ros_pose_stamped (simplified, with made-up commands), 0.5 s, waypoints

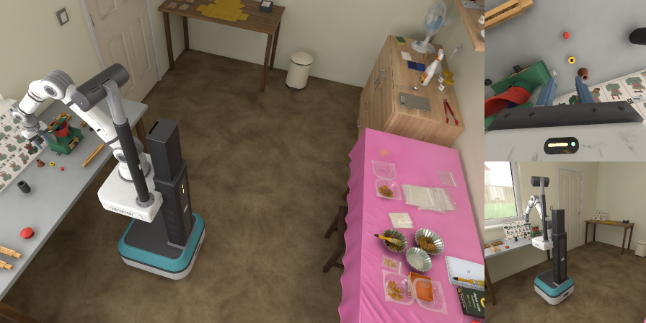R 588 9 156, -1 -1 -100, 31 95 -1, 37. Base. Camera -667 831 1441, 12 -63 -77, -96 -27 7
pose: {position: {x: 0.5878, y: 0.0094, z: 0.1558}, orientation: {x: -0.155, y: -0.988, z: 0.004, w: 0.002}}
gripper: {position: 0.0372}
base: {forward: 0.0000, left: 0.0000, turn_left: 0.000}

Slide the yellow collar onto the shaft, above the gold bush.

pose: {position: {x: 0.5854, y: 0.0306, z: 0.0509}, orientation: {x: -0.003, y: -1.000, z: 0.001, w: 0.005}}
base: {forward: 0.0001, left: 0.0000, turn_left: 0.000}
